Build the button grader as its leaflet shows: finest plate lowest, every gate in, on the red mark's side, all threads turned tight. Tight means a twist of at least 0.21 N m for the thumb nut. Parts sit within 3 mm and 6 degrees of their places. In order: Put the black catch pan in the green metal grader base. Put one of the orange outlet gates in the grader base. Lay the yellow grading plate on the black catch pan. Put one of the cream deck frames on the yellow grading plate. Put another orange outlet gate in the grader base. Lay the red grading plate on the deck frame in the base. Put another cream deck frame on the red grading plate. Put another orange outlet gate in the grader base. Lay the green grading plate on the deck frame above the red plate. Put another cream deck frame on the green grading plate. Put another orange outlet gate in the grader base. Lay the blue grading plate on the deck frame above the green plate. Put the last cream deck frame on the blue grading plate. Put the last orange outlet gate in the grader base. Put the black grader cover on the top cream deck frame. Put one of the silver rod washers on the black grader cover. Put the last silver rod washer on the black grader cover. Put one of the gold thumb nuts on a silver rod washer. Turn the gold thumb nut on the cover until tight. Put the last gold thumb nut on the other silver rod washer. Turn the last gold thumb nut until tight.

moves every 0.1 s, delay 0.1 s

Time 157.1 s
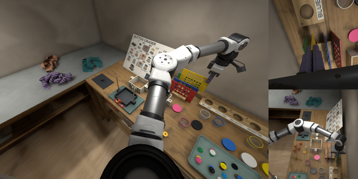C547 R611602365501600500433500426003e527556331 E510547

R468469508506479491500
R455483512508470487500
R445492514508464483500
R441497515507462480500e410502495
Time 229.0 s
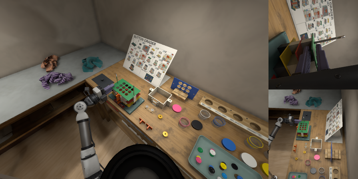C547 R466622371567499574499400499015e457657250 E510547

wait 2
R497500496
R492500491
R485499485
R480496479
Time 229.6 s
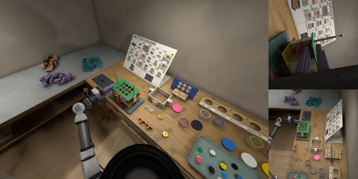C547 R463622367567499574499400499015e458657248 E510547

R473489471
R470485467
R475498474
R485513484
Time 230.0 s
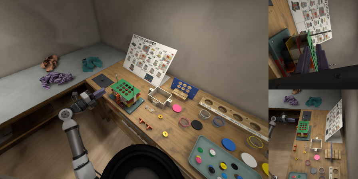C547 R451619355567499574500400499015e456657243 E510547

R494514493
hold
R500501500
hold
hold
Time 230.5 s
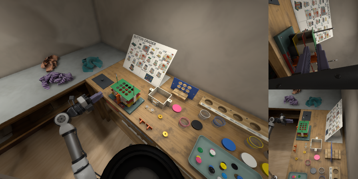C547 R450622353567499574500400499015e458658242 E510547

hold
B499503500
B497509499
B494519499
B491527499
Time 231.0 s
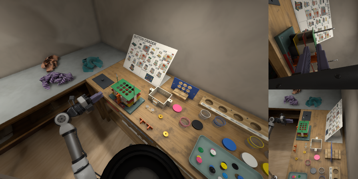C547 R450622353567499574500400499015e457658242 E510547

B489533499
B489535499
B489535498
B490530499
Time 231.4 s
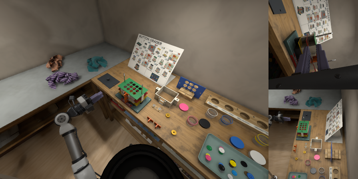C547 R450622353567499574500400499015e456658242 E510547

B493523499
B496513500
hold
hold
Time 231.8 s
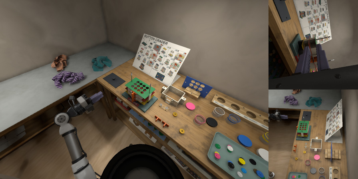C547 R450622353567499574499400499015e459658242 E510547

hold
hold
R499500500
hold
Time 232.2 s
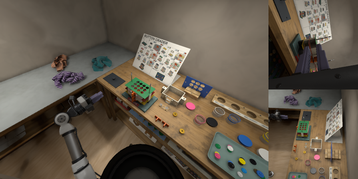C547 R450622353567499574499400499015e458658242 E510547

hold
hold
R500490500498500502513
R500478500495500505500
R501461500491500508500
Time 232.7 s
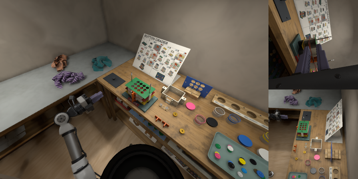C547 R450619353567502574501400501015e454655241 E510547

R503452501489500510500
R512454505487500512500
R523464510487500513500
R537479517487500513500
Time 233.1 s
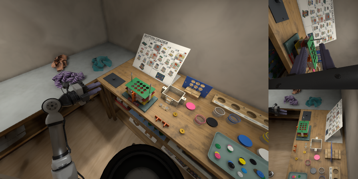C547 R454602355566524571517403518028e433637243 E510547

R547492523487500512500
R555501526487500512500
R557504526487499512500
R558504524487499512500
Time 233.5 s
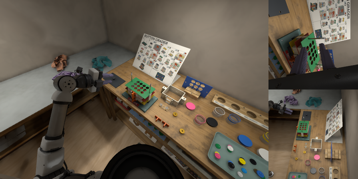C547 R474598365559549564533413536028e422618257 E510547

R559504521487500512500
R560504516486500513500
R559504510486500513500
R560503503487500512500
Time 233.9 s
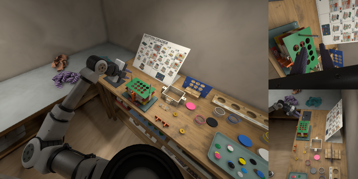C547 R499600373548571552548429552028e422597282 E510547

R561503497487500512500
R562503492487500513500
R562503488487500513500
R562502485487500512500
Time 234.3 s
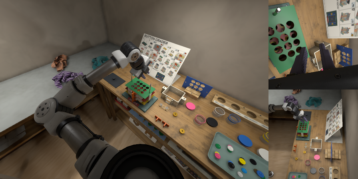C547 R525602371534587536559450564028e435578307 E510547

R560503485487500512500
R553511486486500512500
R542522488486500513500
R524539492487500513500e542505525
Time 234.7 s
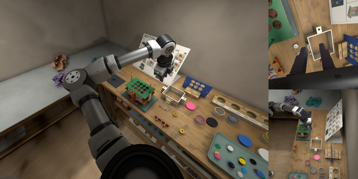C547 R546604366520596520565472571028e453568321 E510547

R509551495488500512500
R501549497491500508500
R499537498495500504500
R499523499497500502500
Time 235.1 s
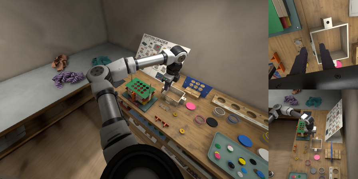C547 R553624363503600502568497573028e467574330 E510547

R500514500
R500506500500500501500
R500502500
R500500500500500500500
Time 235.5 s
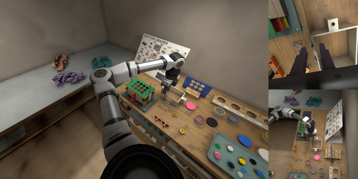C547 R552630363501600500568499574028e468575330 E510547

hold
hold
R500506500
R500512500
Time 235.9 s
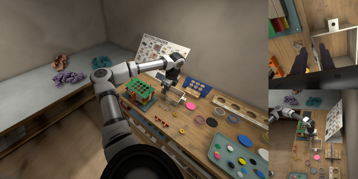C547 R552630363501600500568499574028e468576330 E510547

R500518501
R500520501
R500520500
R500517500
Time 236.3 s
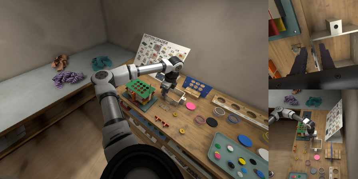C547 R552637363501600500568499574028e468579330 E510547

R500510500
hold
R500500500
R500500500500500500472
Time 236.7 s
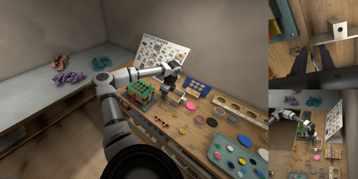C547 R552641363501600500568499574028e468581330 E510547

hold
hold
hold
hold
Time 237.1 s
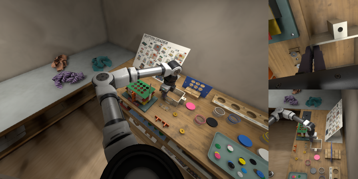C547 R552641363501600500568499574004e468581330 E510547

hold
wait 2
R500488500
R500475500
R500458500
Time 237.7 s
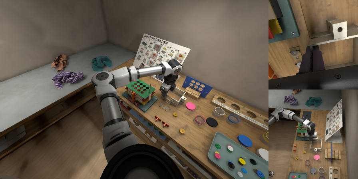C547 R552638363501600500568499574003e468580330 E510547

R498448500
R493443501e498475497
R485446501
R470456501
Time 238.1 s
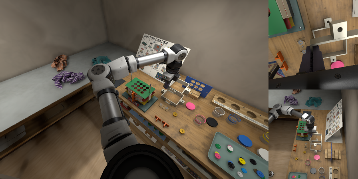C547 R549614363501600500568499573003e466568329 E510547

R456465501e468476479
R446471501e461474472
R442473501
R441475501
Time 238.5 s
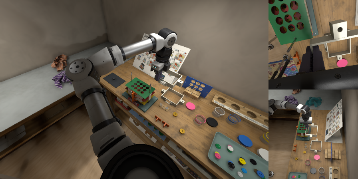C547 R528601364501600500568499573003e452559318 E510547

R441476502e467481466
R441476502e471479465
R445478502e475487469
R463492501
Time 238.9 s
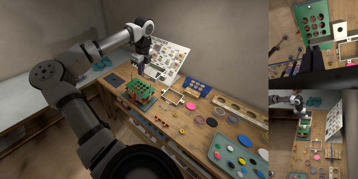C547 R504591365501600500568499573003e439552305 E510547

R482506501
R494510500
R498507500
hold
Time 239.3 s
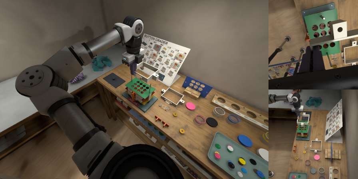C547 R499593364501600500568499574003e436554302 E510547

R500501500
hold
hold
R494504500
R488509500
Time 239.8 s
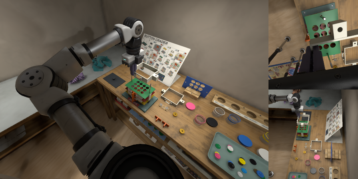C547 R498594365501600500568499573003e436554302 E510547

R487513499
R491513499
R496510500
R498506500
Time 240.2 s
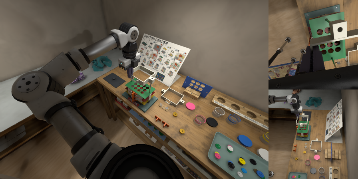C547 R494599364501600500568499574003e433557300 E510547

R498503500
R499501500
hold
hold
R500501500
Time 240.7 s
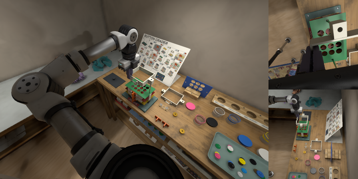C547 R494600364501600500568499574003e433558299 E510547

R500503500
R500505500500501499500
R500506500
R500505500
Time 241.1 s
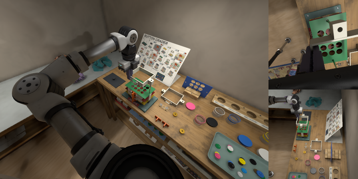C547 R494602364502600500568499573003e433559299 E510547

R500503500
hold
hold
R500507500
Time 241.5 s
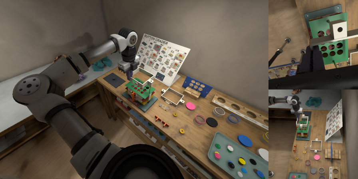C547 R494603364502600500568499573003e432559299 E510547

R500516500
R500530500
R500539500501500500500
R500536500
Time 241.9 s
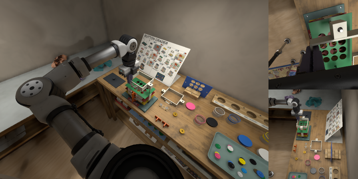C547 R494614364501600501568499573003e431564299 E510547

R500525500
R500512500
hold
hold
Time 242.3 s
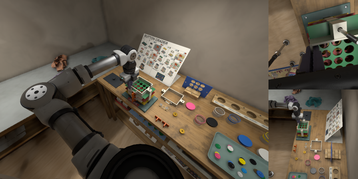C547 R494621365502600501568498573003e431567299 E510547

R500500500500499501515
hold
R500500500500500500500
hold
hold
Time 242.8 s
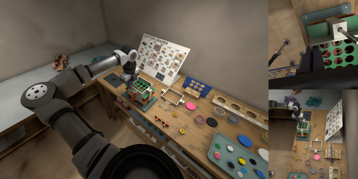C547 R494621364501600501568499573008e431567299 E510547

hold
hold
hold
R500489500
R502478498500502500524
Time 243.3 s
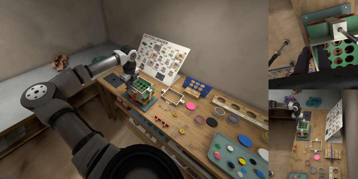C547 R494621364501600501568499573018e431567299 E510547

R511473488500512500500
R522477476500523500500e502495501
R533487465500531500500
R540496456500534500500
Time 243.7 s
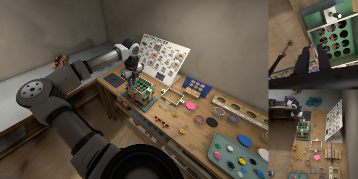C547 R500610358501600501582498557020e431564300 E510547

R544500452500535500500
R545500452499535500500
R545500453499535500500
R543502453499535500500
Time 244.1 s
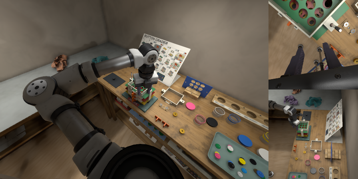C547 R518610338501600501600499509042e436563305 E510547

R537511459500535500500
R530522468500535500500e518516522
R518539481499535500500e513529517
R509550491499533500500
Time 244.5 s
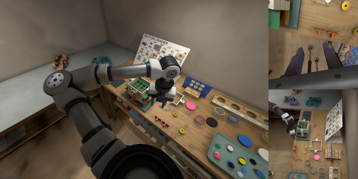C547 R533616323501600501591500459042e443569314 E510547

R503547497499524499500
R501535499500513499500
R500522500500506500500
R500513500500503500500
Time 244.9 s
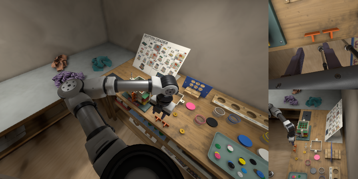C547 R534634321501600500575499434042e443579315 E510547

R500507500
R499503500500501500500
hold
hold
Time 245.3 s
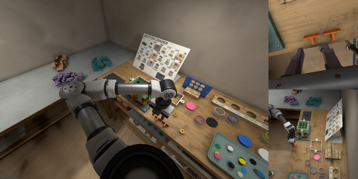C547 R534637321501600500573499432042e443580315 E510547

hold
R501506500500500500484
R501512500
R501517500
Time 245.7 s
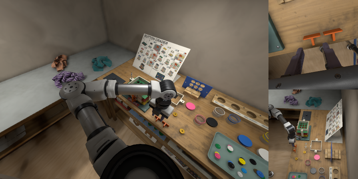C547 R534639321501600500573499432041e444581315 E510547

R500519500
R500519501
R500517501501500499500
R500510500
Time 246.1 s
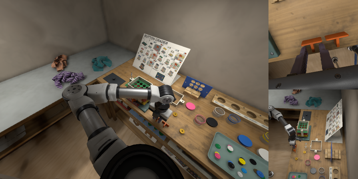C547 R534647321501600500573499432026e443584315 E510547

hold
hold
R500500500500500500474
hold
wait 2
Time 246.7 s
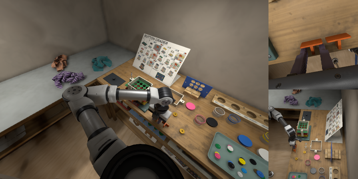C547 R534648321502600500573499432023e443585314 E510547

hold
hold
hold
hold
R497486497
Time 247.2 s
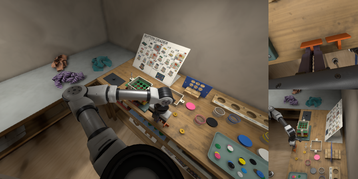C547 R534648321502600500573499432005e443585314 E510547

R493472493e493489494
R483463487e484485485
R474461486
R468463503
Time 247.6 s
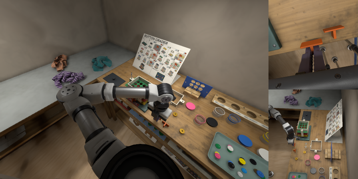C547 R529636318502600501573499432005e437579308 E510547

R467467524
R467470539
R467471545
R467471546e493493489
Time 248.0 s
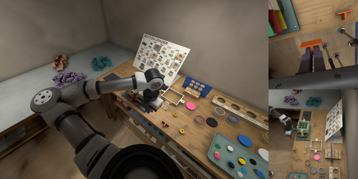C547 R516622328502600500573499432005e429573298 E510547

R467471546e495481490
R467472546e499471492
R469474543501499501500
R479489529
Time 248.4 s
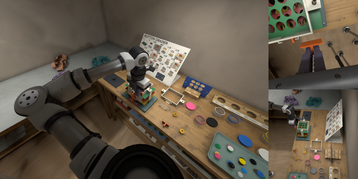C547 R502610348502600501573499432005e428565295 E510547

R490504515501500500500
R497510505
R499507502
hold
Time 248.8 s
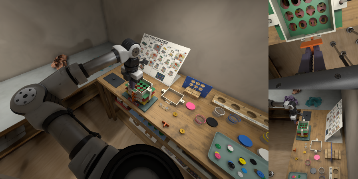C547 R497610353502600501573500432005e428565296 E510547

hold
hold
R500502500
R500504501
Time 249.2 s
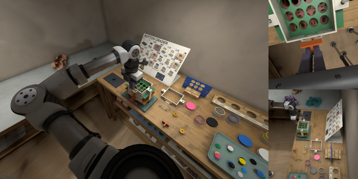C547 R497611354502600502573500432005e428566296 E510547

R500505501
R500505501
R500505500
R500505500
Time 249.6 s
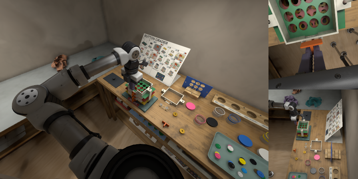C547 R497613354502600501573500432005e428567296 E510547

R500505501
R501505501
R501505501
R500506500
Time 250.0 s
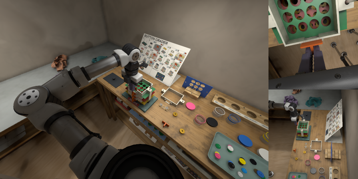C547 R498615354502600502573500432005e428568296 E510547

R500506500
R500505500
R500505500
R500505500
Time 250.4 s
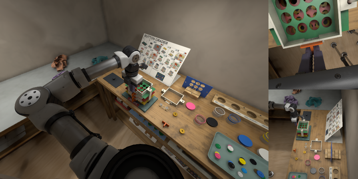C547 R498618354502600501573500432005e428569296 E510547

R500505500
R500505499
R500505499
hold
